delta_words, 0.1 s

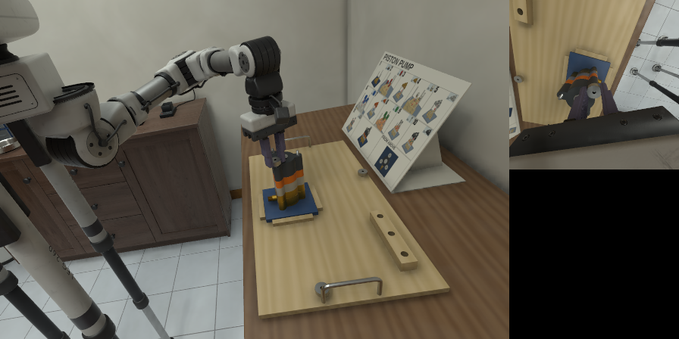R -8 326 571, 0 100 0, -86 0 -51, 23. Base. Camera 504, -9 52 85, 99 17 0

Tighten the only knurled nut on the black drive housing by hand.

R up 1 away 1 cw 30 close 23 B500500500
